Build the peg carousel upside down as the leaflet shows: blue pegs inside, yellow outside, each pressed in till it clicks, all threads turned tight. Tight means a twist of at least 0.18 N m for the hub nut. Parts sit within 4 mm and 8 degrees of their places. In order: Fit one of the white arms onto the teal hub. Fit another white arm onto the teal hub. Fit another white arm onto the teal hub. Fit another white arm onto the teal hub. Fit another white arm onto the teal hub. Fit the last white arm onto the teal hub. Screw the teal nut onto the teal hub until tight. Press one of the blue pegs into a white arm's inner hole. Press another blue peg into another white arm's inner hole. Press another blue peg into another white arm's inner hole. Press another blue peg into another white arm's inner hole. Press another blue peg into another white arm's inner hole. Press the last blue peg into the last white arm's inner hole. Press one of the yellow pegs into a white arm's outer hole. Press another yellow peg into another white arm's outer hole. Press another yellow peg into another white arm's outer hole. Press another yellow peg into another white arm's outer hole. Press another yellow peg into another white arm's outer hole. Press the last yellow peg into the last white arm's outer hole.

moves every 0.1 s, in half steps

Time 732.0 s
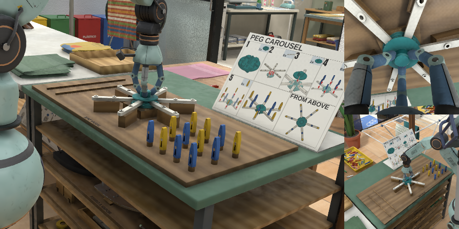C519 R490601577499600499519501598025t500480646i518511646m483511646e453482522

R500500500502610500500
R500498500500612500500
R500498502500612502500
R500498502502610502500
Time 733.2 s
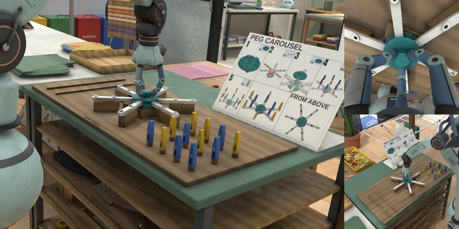C519 R490601577500600501543501410025t500480646i518511646m482511646e453481521

R502498502500610500500
R502500500502612500500
R500500500502606500500
R500500500500566500500
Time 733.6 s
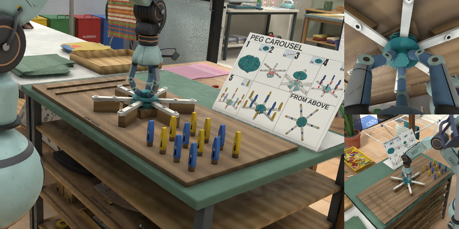C519 R490601577500600501467501405025t500480646i518511646m482511646e453481522

hold
hold
hold
R502498500t500516492i479487488m520486488
Rt500501500i499500500m501500500
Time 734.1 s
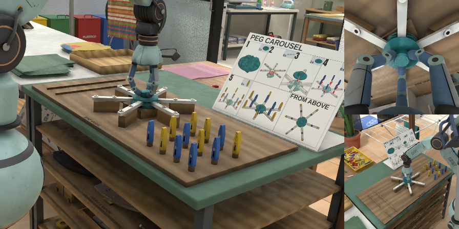C519 R490601577500600500464500407026t500479646i518511646m482511646e453481522

R502496502t500498500i502501500m499501500
R500496502502494500500t500496500i503502500m497502500
R500498500500454500500t500491499i508504499m492504499
R500500498500412498500t500490500i508504499m491504499
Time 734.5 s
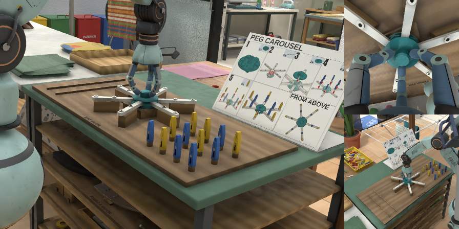C519 R490600577500600501487501401040t500472646i524515646m476514646e453481521

R500500500500392498500t500494501i506502500m494503500
R500500500500390500500i502501500
R500500500498388500500
R500500498498388498500m501500500
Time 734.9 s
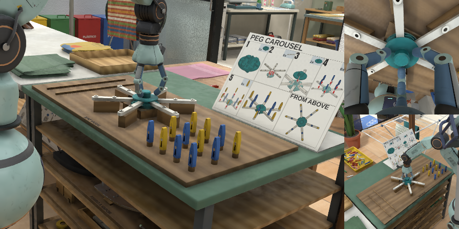C519 R490600577500600501565501424048t500468647i528516646m472516647e453481521

R500500500500390500500
R500500500500388500500
R500500500500388500500
R500500500500390500500
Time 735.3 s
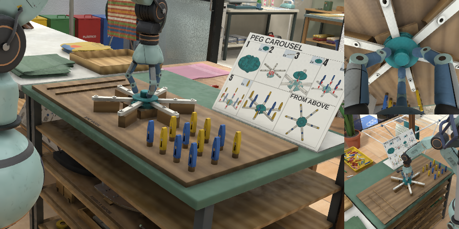C519 R490600577499600501600501496048t500468647i528516646m473516646e453481521

R500500500500390498500
R500500500500388498500
R500500502498388500500
R500500502498390500500
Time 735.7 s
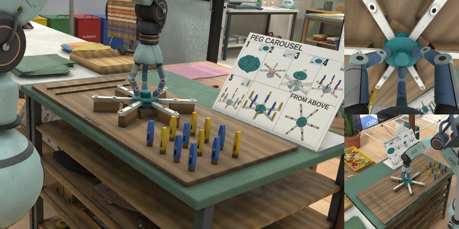C519 R490601577499600499569501572048t500468647i528516646m473516646e453482522

R500500500500388500500
R500500498500390498500
R500500500500390498500
R500500502498388498500
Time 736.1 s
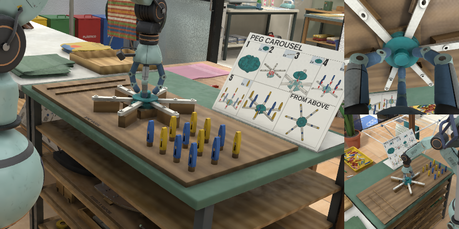C519 R490601577500600499493501600048t500468647i528516646m473516646e453481522

R500500500498388500500
R500500500500388500500
R500500500500390498500
R500500500500388498500
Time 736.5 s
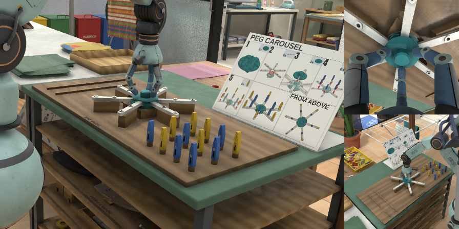C519 R490601577501600499421501561048t500468647i528516646m473516646e453481522

R500500500498390500500
R500500500498390500500
R500500500500390498500
R500500500500388498500t500504500i497498500m503498500
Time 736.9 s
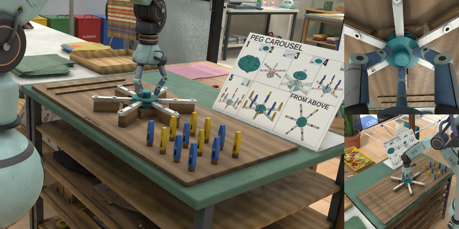C519 R491601577501600500402501483047t500468647i527516646m473516646e452481522

R500500500500388498500t500507498i492495498m508495498
R500502500500398500500t500505500i497498500m503498500
R500502500500436500500t500505500i497498500m503498500
Ri498499501m502498501
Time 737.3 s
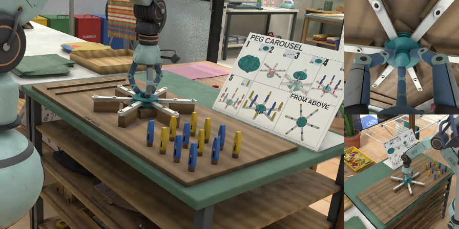C519 R490601577501600501429501430035t500475646i523513646m478513646e452481522

R500500498500496500500t500505500i497498501m503498501
Rt500505500i497498500m504498500
R500500500t500500501i496497500m505498500
Rt500506498i492495497m508495497
Rt500518491i478487487m523487487
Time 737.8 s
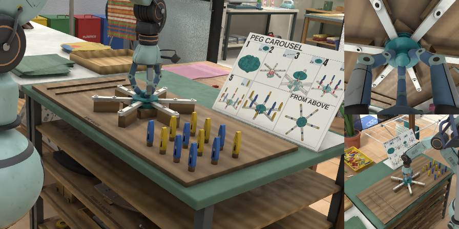C519 R490601577501600501429501429029t500478647i520511647m481511647e452481521

Rt500529482i466481474m534480473
Rt500531480i463479470m537479469
Rt500530481i464480472m536479470
Rt500529482
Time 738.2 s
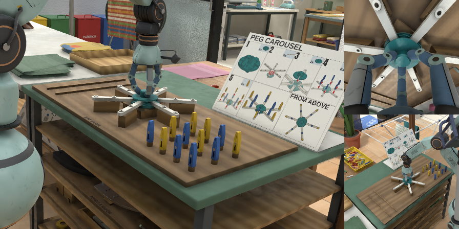C519 R490601577501600501429501430025t500481645i519510645m482511646e453481522

Rm536478470
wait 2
R500500500500546500500
R500500500500594500500
R500500500500612500500
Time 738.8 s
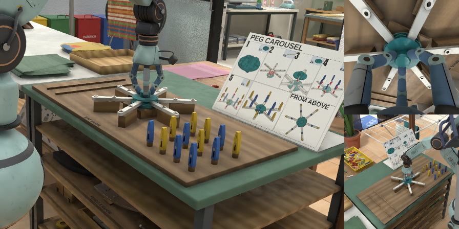C519 R491601577501600500410501457025t500481645i519509645m482512646e452481522

R500500500500612502500i463482472m535477470
R498500500500610502500
R498500500500612502500
R500500500500614500500
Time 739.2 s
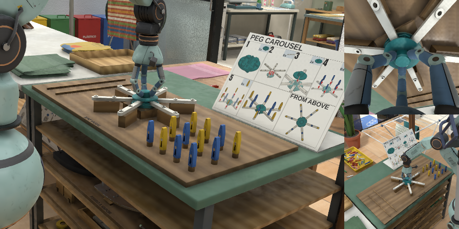C519 R491601577501600499408501538025t500481645i519510645m482511646e453482522

R500500502500612500500
R498498502502610502500
R500500502502612502500i463483472m535476470
R500500502502612500500
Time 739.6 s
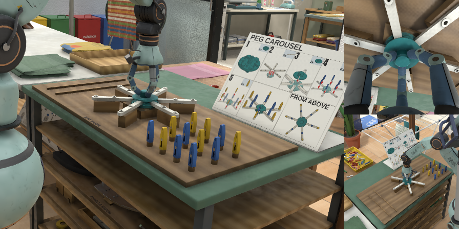C519 R490601576500600499467501594025t500481645i519510645m482511646e453482522

R500498504502612500500
R500498504502612502500
R502500504502610502500
R502500502502612500500
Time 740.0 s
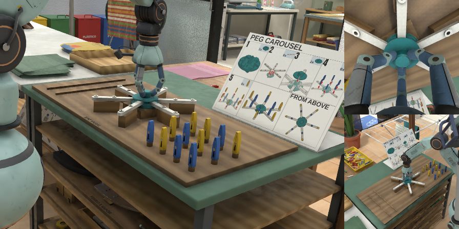C519 R490601577499600499548502588025t500481645i519510645m482511646e453482522

R502498502502612500500i463484472
R502498504502612500500
R504498502502612500500
R504498502502612500500
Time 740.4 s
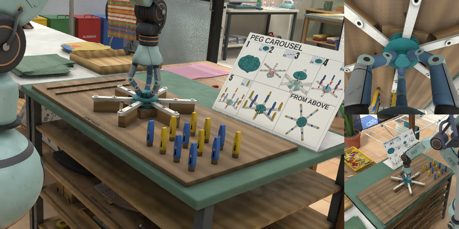C519 R490601577499600499597501523025t500481645i518510645m482511646e453482522

R504500502504612500500
R504500502504612500500
R502498500502612500500
R502498500500612500500
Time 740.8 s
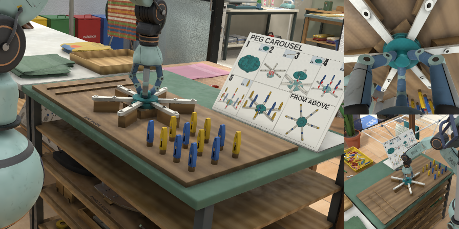C519 R490601577499600501582501443025t500481645i518510645m481511646e453482522

R502500500502612500500
R502500500502614500500
R502498500500612500500
R500500500500612500500
